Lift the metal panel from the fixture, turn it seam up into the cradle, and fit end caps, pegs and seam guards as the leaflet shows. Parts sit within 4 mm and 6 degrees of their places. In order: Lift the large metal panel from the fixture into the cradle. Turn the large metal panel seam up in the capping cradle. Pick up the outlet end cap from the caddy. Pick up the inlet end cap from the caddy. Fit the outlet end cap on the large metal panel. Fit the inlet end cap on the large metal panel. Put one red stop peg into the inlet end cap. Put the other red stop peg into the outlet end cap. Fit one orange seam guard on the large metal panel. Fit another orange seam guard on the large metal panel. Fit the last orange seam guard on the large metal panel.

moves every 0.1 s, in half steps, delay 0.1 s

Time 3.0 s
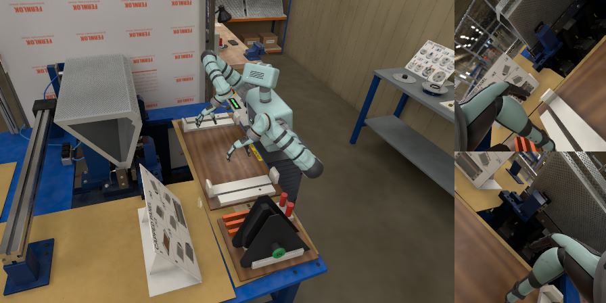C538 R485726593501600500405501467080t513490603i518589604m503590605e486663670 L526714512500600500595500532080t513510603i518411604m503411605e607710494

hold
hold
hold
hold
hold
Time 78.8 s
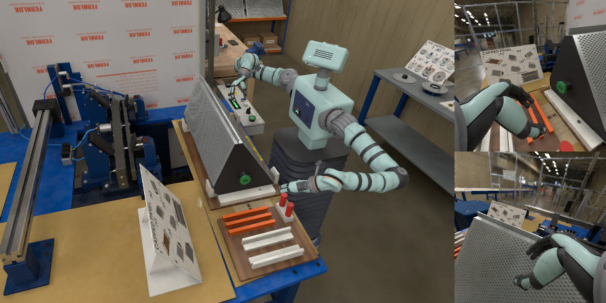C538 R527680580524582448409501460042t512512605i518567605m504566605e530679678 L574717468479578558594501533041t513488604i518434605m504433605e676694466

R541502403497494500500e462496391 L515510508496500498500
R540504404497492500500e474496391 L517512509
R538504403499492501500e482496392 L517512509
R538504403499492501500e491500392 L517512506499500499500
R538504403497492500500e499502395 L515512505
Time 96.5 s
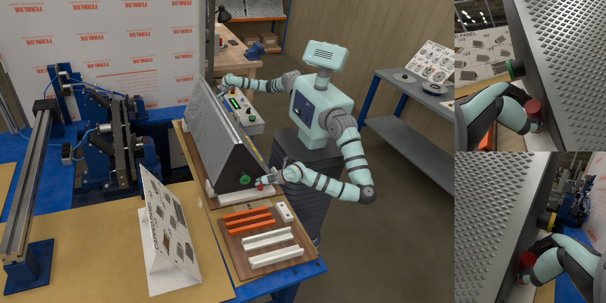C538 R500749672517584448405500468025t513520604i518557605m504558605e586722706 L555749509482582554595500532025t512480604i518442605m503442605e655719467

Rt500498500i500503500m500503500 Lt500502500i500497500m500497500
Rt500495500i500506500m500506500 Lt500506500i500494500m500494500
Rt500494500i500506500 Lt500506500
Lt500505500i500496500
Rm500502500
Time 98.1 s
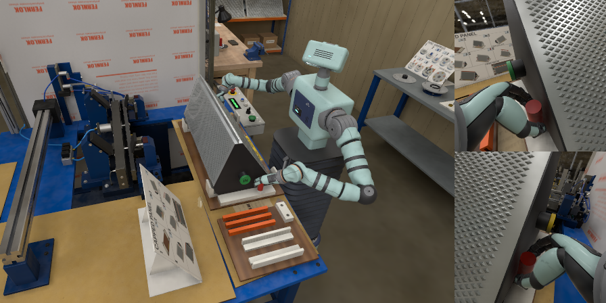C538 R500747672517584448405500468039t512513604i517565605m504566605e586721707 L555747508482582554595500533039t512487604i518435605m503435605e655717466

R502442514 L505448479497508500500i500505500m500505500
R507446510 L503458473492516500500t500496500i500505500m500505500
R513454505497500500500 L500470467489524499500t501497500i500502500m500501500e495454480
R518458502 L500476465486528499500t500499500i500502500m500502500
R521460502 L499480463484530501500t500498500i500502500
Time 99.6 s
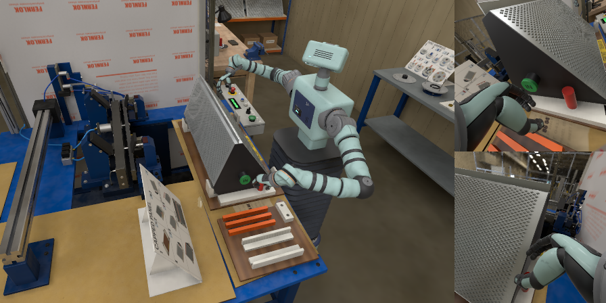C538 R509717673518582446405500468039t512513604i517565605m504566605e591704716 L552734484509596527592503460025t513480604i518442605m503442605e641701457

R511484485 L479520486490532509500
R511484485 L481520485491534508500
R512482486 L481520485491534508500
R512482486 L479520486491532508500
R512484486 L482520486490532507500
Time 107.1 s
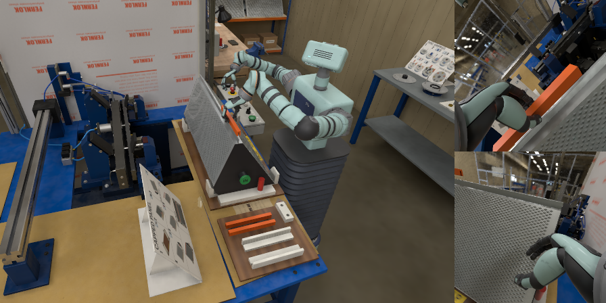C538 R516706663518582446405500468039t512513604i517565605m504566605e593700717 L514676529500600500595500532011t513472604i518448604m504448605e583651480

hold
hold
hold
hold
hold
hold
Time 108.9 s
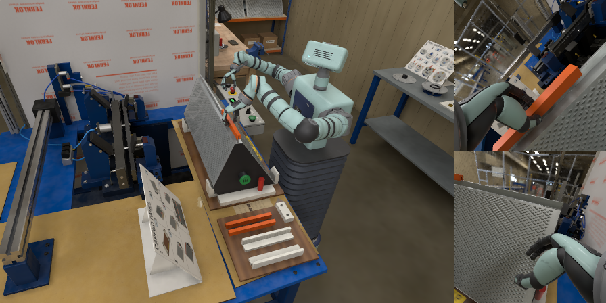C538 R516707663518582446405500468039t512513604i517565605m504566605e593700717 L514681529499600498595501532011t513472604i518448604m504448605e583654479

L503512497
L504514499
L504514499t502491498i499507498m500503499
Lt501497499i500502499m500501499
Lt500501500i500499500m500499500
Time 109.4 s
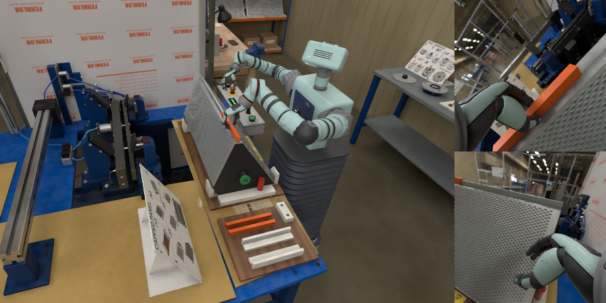C538 R516707663518582446405500468039t512513604i517565605m504566605e593700717 L514684529499600498595501532012t513473604i517448604m504448605e583655479

Lt500501500i500499500m500498500
Lt500502500i500498500m500498500
Lt500502500i500498500m500497500
Lt500503500i500497500
Lm500497500
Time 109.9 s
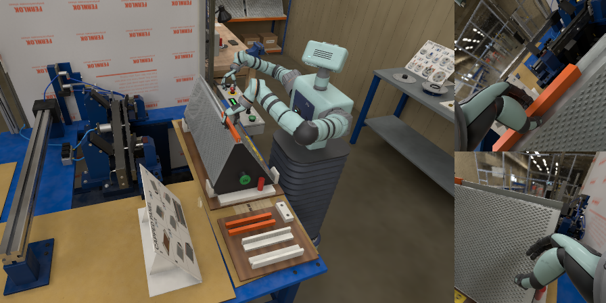C538 R516707663518582446405500468039t512513604i517565605m504566605e593700717 L514684529499600498595501532017t513475604i518445605m504445605e583656479

Lt500503500
Li500498500
hold
hold
Lt500501501i500499501
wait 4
L503476497
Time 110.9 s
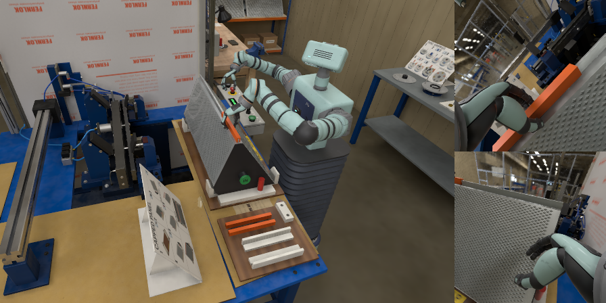C538 R516707663518582446405500468039t512513604i517565605m504566605e593700717 L514684529499600498595501532025t513479605i518441606m504442605e583655479

L504454496
L509446483500504500500
L517450465500512500500e521498481
L528468439500522500500
L536486415500530500500
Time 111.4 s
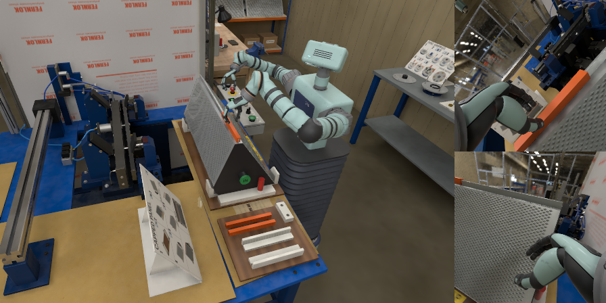C538 R516707663518582446405500468039t512513604i517565605m504566605e593700717 L517673524499600499597501525025t513479605i518442606m504442605e585652477

L540494404501534499500
L541494403501534499500
L543494404500534500500
L542496407500536500500
L541496408500536497500
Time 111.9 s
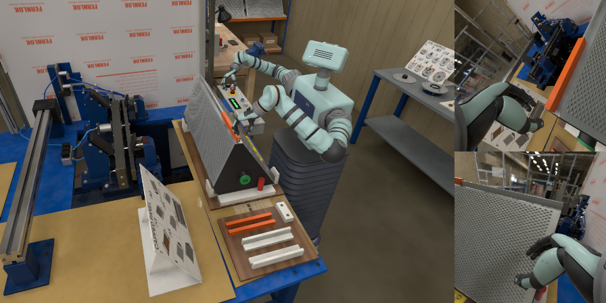C538 R516706663518582446405500468039t512513604i517565605m504566605e593700717 L527672498499600500600501493025t513479605i518442606m504442605e605661462

L538500408500534497500e548524481
L537508412499534499500e540528485
L533520421499536499500
L529534431500536500500
L525548439500536500500
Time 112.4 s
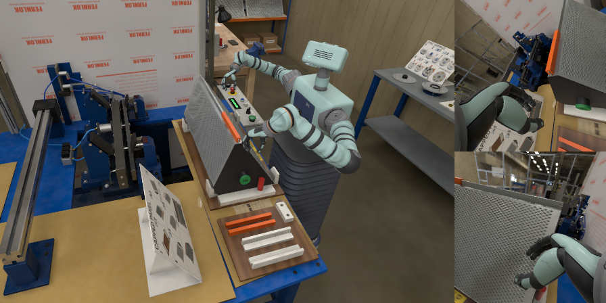C538 R516707663518582446405500468039t512513604i517565605m504566605e593700717 L537676474499600500592501460024t513479605i518442606m504442605e618669457

L520564454499536499500
L516578467499534499500
L508590479499532499500
L505596490499530499500
L503598497499528499500
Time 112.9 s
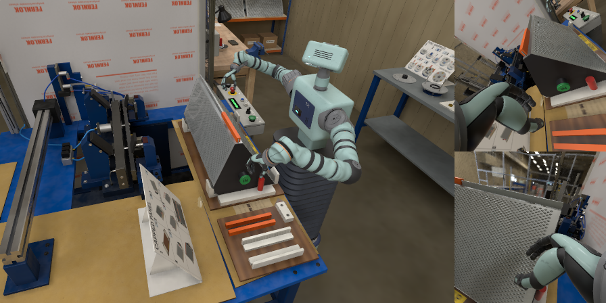C538 R516706663518582446405500468039t512513604i517565605m504566605e593700717 L540697464500600500574501432024t513479605i518442606m504442605e622680455

L501598499500528500500
L500598500500528500500
L500598500500526500500
L501598501500526500500
L501598501497526500500
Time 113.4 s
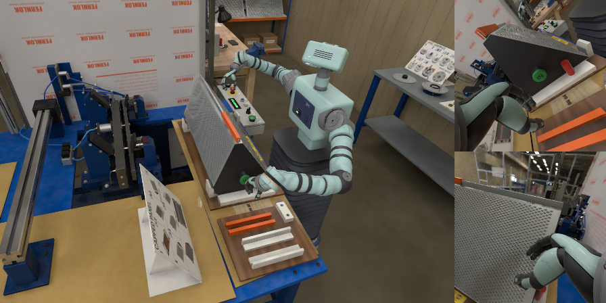C538 R516706663518582446405500468039t512513604i517565605m504566605e593700717 L540726463500600501553501415024t513479605i518442606m504442605e619695457

L500594500497526500500
L500586500500524500500
L501568501500518500500
L501546501499512501500
L501520501499506501500
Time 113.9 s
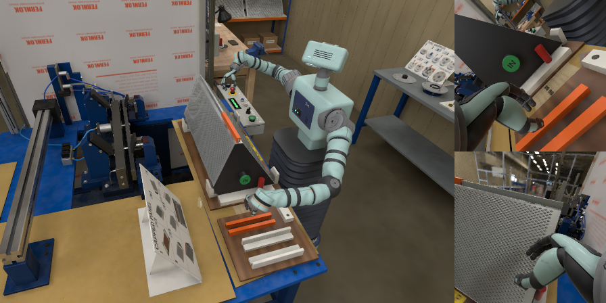C538 R516706663518582446405500468039t512513604i517565605m504566605e593700717 L540749463500600501534501406025t513479605i518442606m504442605e613707463

L503502500
hold
hold
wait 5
L500496500
hold
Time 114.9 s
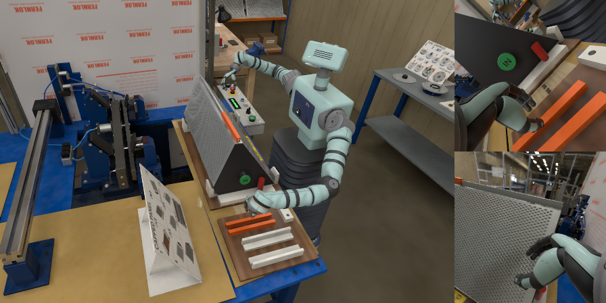C538 R516706663518582446405500468039t512513604i517565605m504566605e593700717 L540751463500600500532500405025t513479605i518442606m504442605e613708463

L501498501
hold
hold
L500518500
L500538500
L501540499
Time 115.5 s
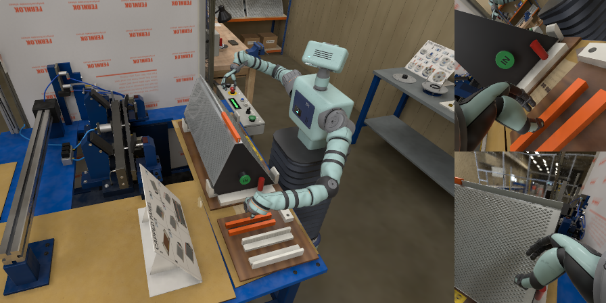C538 R516706663518582446405500468039t512513604i517565605m504566605e593700717 L539754464500600501532501405025t513479605i518442606m504442605e612709464

L501534499497502500500t500496500i500504500m500502500
L503530500t500494500i500506500m500508500
L503524503500500500500t500494500i500506500m500505500
L503514500t500494500i500506500m500505500
Lt500497499i500502499m500501500
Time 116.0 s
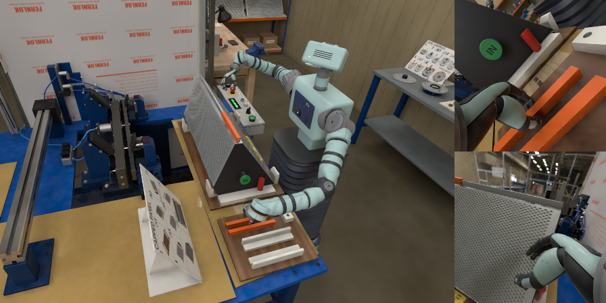C538 R516706663518582446405500468039t512513604i517565605m504566605e593700717 L539763464500600500532500405014t513474605i518447606m504447605e610713467

Lt501492497i500505498m500502499
Lt501487495i499508497m500504498
Lt501485495i499509497m500505498
Li499510497
Lm500505498
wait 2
L501472501
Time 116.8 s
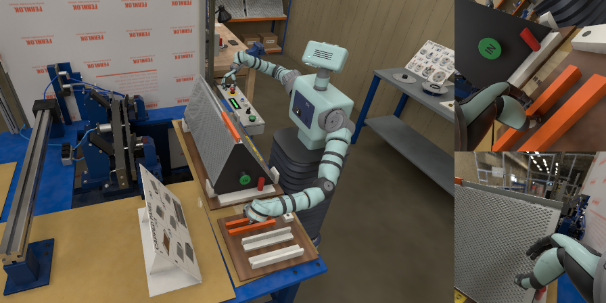C538 R516706663518582446405500468039t512513604i517565605m504566605e593700717 L539763463500600500532500405011t513472604i517449605m504448605e610714467

L501446501
L503430500500496500500
L503420500500492500500
L503408500500486500500
L503396500500478500500
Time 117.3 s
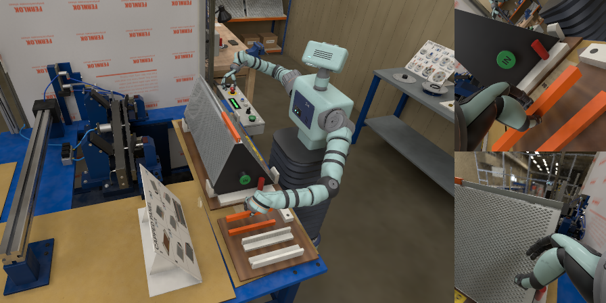C538 R516706663518582446405500468039t512513604i517565605m504566605e593700717 L539749463500600499535499406011t513472604i517449605m504448605e613708463

L504392502503472500500
L504392502503472500500
L503392500500472500500
L503392500500472500500
L504390502501472501500
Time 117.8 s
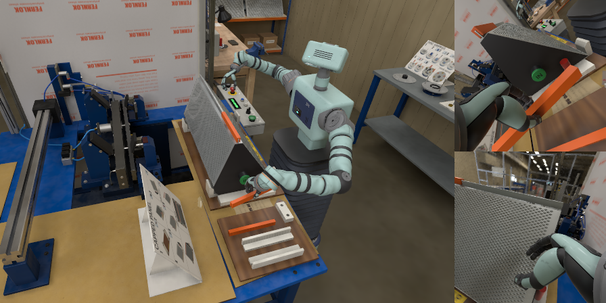C538 R516706663518582446405500468039t512513604i517565605m504566605e593700717 L540720464500600499557499418011t513472604i517449605m504448605e619693457

L504392502501472501500
L504392504501472499500
L501392510501470499500
L495398524501466501500
L488408538500464503500
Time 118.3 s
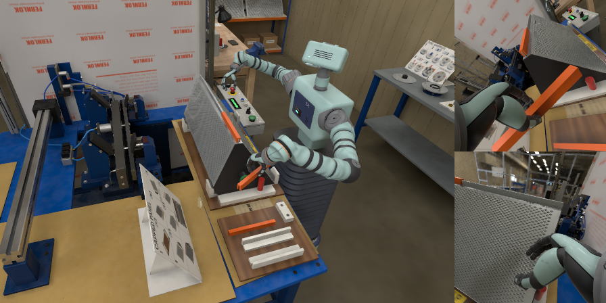C538 R516706663518582446405500468039t512513604i517565605m504566605e593700717 L540691465501600500577499437011t513472604i517449605m504448605e621677455

L482424552499464501500
L477440567500464500500
L472456579501464501500
L468470589501464501500e458482514
L466484596501464501500
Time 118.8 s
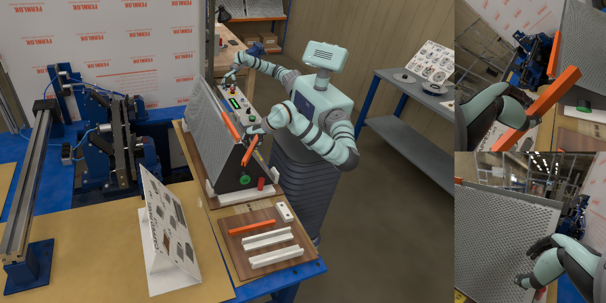C538 R516707663518582446405500468039t512513604i517565605m504566605e593700717 L534672481500600499594499467011t513472604i517449605m504448605e615666458

L464492600501466501500
L464494600501466501500
L463494599500466500500
L464496597500468500500
L466498599500470503500
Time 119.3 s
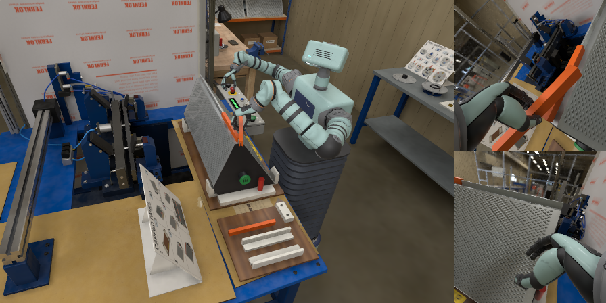C538 R516707663518582446405500468039t512513604i517565605m504566605e593700717 L523670508501600500600499500011t513472604i517449605m504448605e598658466

L466498599500472503500
L466500599501474501500e430472575
L466502599501480501500
L466504599501484501500
L467506598500488500500
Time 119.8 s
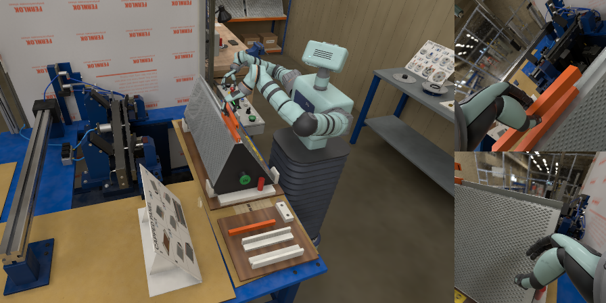C538 R516707663518582446405500468039t512513604i517565605m504566605e593700717 L512671536500600500597500525011t513472604i517449605m504448605e580648485

L469508599500494500500
L470510598501498501500
L470512598
L470510595
L473510587501500501500
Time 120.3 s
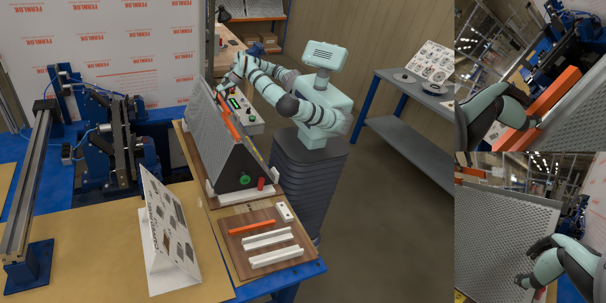C538 R516707663518582446405500468039t512513604i517565605m504566605e593700717 L503674564501600499595500532011t513472604i517449605m504448605e568645511

L480508567
L487506548
L496502522
hold
hold
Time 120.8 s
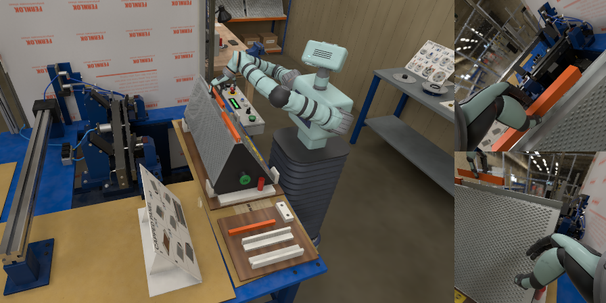C538 R516707663518582446405500468039t512513604i517565605m504566605e593700717 L497676581500600499595500532011t513472604i517449605m504448605e564646529

hold
L501498499
hold
L503496500
Lt500487496m500505498
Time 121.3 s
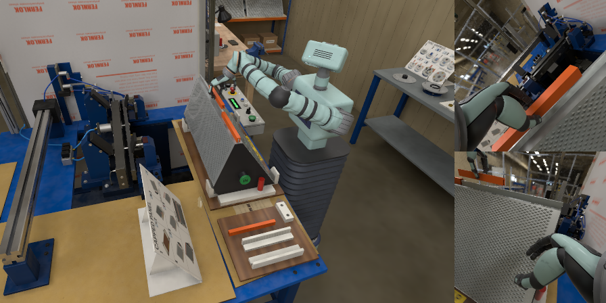C538 R516707663518582446405500468039t512513604i517565605m504566605e593700717 L497676581500600500595500532011t513472604i517449605m504448605e564646529

hold
hold
hold
hold
L506496497
hold
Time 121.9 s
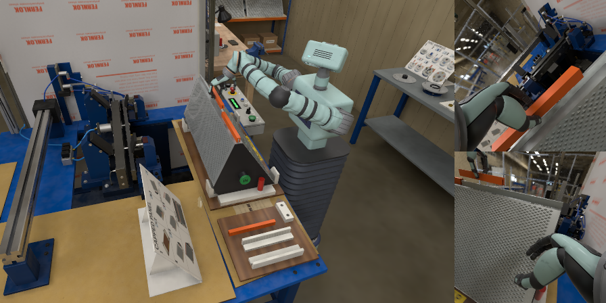C538 R516707663518582446405500468039t512513604i517565605m504566605e593700717 L497676581500600500595500532011t512473604i517449605m503448605e564646529

hold
hold
L503508497501498501500
L503520497504496502500
L504520496
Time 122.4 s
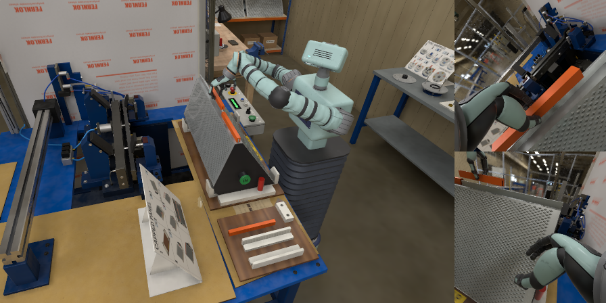C538 R516707663518582446405500468039t512513604i517565605m504566605e593700717 L497678580500600501595500533011t512473604i517449605m503448605e564647528

L504514496
L503504497
hold
hold
L504504499
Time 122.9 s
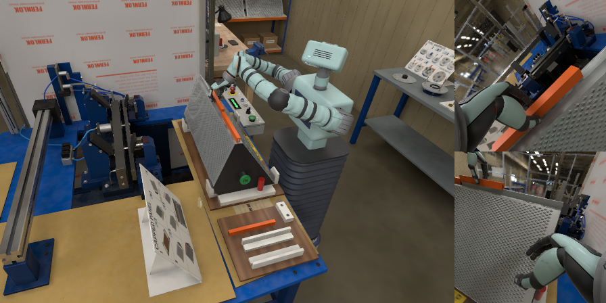C538 R516707663518582446405500468039t512513604i517565605m504566605e593700717 L497681580500600502594500533011t512473604i517449605m503448605e563648526

L504512499
L503514497t502487496i500509497
L503512497t502490497i500507498m500504499
L504506499t500496499i500502499m500501499
Lt499500500i500499500m500499500
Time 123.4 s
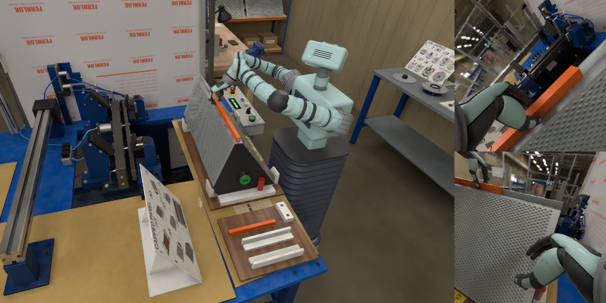C538 R516707663518582446405500468039t512513604i517565605m504566605e593700717 L497684580500600502594500533011t512473604i517449605m503448605e563650526

L504498499t500501500i500499500m500499500
Lt500502500i500499500m500498500
Lt500503500i500498500m500498500
Lt500506500i500495500m500495500
Lt501505500m500496500
